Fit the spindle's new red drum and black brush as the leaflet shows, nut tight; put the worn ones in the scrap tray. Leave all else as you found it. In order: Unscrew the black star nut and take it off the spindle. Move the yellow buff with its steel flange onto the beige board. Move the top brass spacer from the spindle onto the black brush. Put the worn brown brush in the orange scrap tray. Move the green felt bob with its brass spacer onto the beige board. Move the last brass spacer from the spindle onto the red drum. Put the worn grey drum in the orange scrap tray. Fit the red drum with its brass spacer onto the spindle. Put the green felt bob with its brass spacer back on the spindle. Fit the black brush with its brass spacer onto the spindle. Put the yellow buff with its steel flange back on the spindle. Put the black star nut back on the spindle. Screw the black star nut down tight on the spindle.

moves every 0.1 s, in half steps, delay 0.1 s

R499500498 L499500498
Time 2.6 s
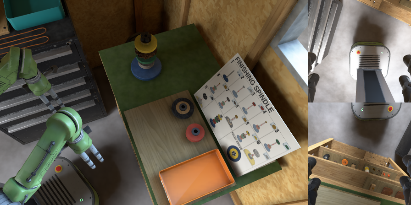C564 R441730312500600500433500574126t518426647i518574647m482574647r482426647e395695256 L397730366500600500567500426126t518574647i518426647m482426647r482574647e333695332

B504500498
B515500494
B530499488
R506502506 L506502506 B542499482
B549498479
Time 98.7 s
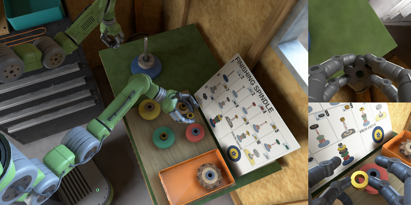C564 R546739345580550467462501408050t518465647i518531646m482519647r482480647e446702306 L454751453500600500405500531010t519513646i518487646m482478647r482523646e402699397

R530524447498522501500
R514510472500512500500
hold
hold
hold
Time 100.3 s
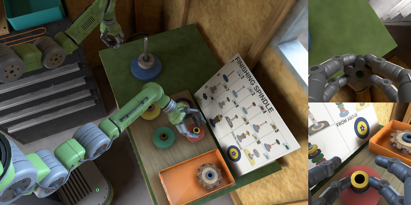C564 R551750338576550458452500412050t518465647i518531646m482519647r482480647e452702309 L454751453500600500405500531010t518513646i518487646m482478647r482523646e402699397

R499500498
Rt500491500i500510500m500510500r500490500 Li501512495m501530486r501474490
Rt500478500i500519501m500516502r500483502
Ri500519501m500519503r500481503
Rt500484499i500518499m500519501r500481501
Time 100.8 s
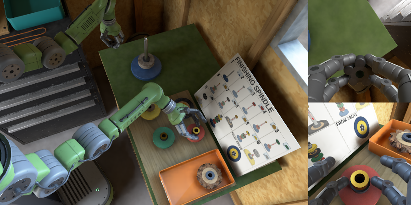C564 R551751338576550458452500412083t518447647i518546648m482532649r482467649e452702309 L454751453500600500405500531010t518513646i518487646m482478647r482523646e402699397

Rt500492500i500514499m500519500r500481500
Ri500510499m500519499r500482499
Rt500498500m500518498r500483498
hold
Rr500493498
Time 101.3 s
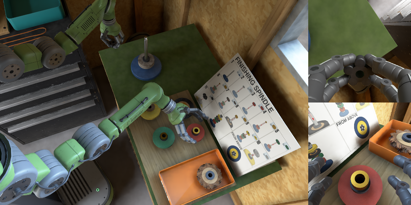C564 R551751338576550458452500412105t518439647i518560647m482557648r482444648e452702309 L454751453500600500405500531010t518513646i518487646m482478647r482523646e402699397

hold
Rm500501499
hold
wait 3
R499476498
R496452500
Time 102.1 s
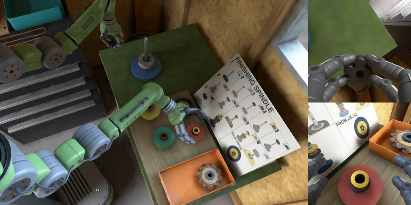C564 R551750338576550458452500412106t518439647i518560647m482561646r482439647e451702309 L454751453500600500405500531010t518513646i518487646m482478647r482523646e402699397

R486438512500498500500
R471442525500494500500
R456456545499480498500
R442478560499466498500
R426492578500456500500
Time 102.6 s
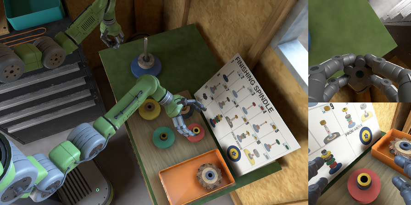C564 R545738346580550466461500408106t518439647i518560646m482561646r482439647e444702306 L454751453500600500405500531010t518513646i518487646m482478647r482523646e402699397

R416492592500452500500e450510480 Le504500503
R412492597500452500500e455506484
R411494600500452500500e461508487
R411494600500452500500e466508489
R412494601502450499500e471504493 Le501500502
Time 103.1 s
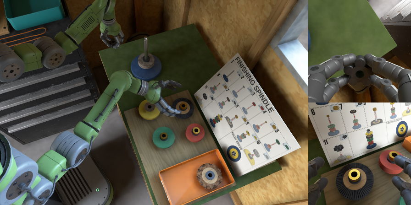C564 R524736371587550501501500400106t518439647i518560646m482561646r482439647e432704302 L454751453500600500405500531010t518513646i518487646m482478647r482523646e402699397

R412492601502450499500
R411494600501450502500
R411492600501450502500
R413494599501450502500
R417494597502452499500
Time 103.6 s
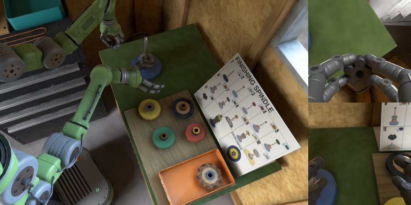C564 R502734399578550537543500410106t518439647i518560646m482561646r482439647e427704303 L454751453500600500405500531010t518513646i518487646m482478647r482523646e402700397

R422494589502454499500
R437494572501464502500
R458496548501474502500
R479498523
hold
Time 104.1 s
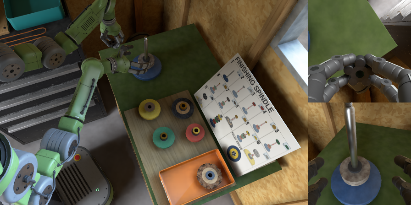C564 R486733418564550559568499427106t518439647i518560646m482561646r482439647e426703306 L454751453500600500405500531010t518513646i518487646m482478647r482523646e402700397

R499498498501498502500
hold
hold
R509512504
R517526514
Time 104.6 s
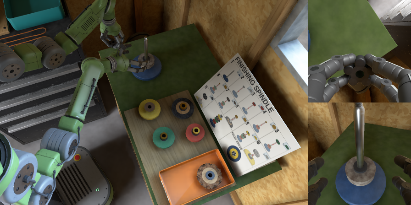C564 R485733419563550560569500428106t518439647i518560646m482561646r482439647e427703307 L454751453500600500405500531010t518513646i518487646m482478647r482523646e402700397

R526538522
R532546528
R533550530
R531546526
R522536520
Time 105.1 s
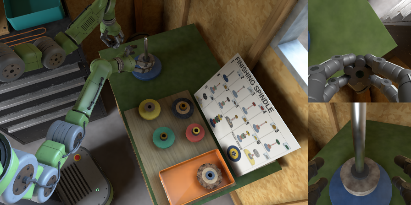C564 R493745426563550559569500427106t518439647i518560646m482561646r482439647e431703316 L454751453500600500405500531010t518513646i518487646m482478647r482523646e402700397

R514524513
R507510505
hold
hold
hold
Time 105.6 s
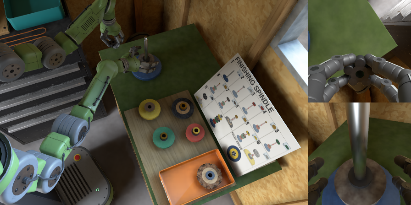C564 R496749429563550560569500427106t518439647i518560646m482561646r482439647e433703319 L454751453500600500405500531010t518513646i518487646m482478647r482523646e402700397

Rm500490500r500508500
Rm500481502r500519502
Rm500481501r500519501
Rm500481500r500519500
Rm500481499r500517499
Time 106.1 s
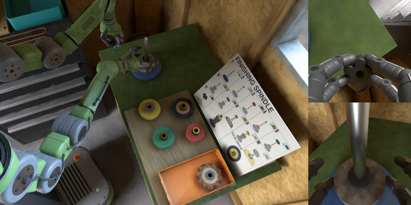C564 R496749429563550560569500427106t518439647i518560646m482545648r482455648e433703319 L454751453500600500405500531010t518513646i518487646m482478647r482523646e402700397

Rm500481498r500519498
hold
R498498497
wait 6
R498474497
R498448497
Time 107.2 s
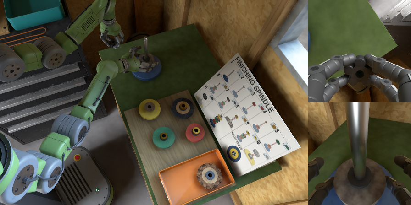C564 R496749429563550560569500427106t518439647i518560646m482544648r482455648e433703318 L454751453500600500405500531010t518513646i518487646m482478647r482523646e402700397

R498416497
R498402497
R498390497
R498388497
R498390497
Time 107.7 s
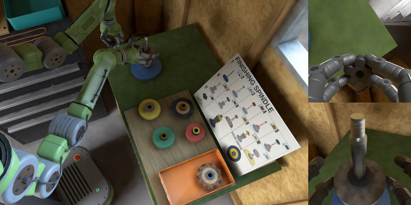C564 R496727428563550560569500428106t518439647i518560646m482544648r482455648e432696317 L454751453500600500405500531010t518513646i518487646m482478647r482523646e402700397

R498390497
R498388497
R500390496
R502408487
R505436476
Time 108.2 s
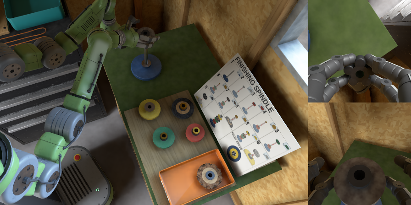C564 R496700428563550560569500428106t518439647i518560646m482544648r482455648e433687319 L454751453500600500405500531010t518513646i518487646m482478647r482523646e402700397

R510470465
R512494459
R509506470
hold
R500498496
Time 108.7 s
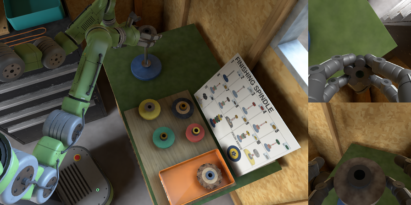C564 R498695422562550560569500428106t518439647i518560646m482544648r482455648e433687315 L454751453500600500405500531010t518513646i518487646m482478647r482523646e402700397

hold
R499500494
R505506476500506500500
R513514454500514500500
R522524424500524500500
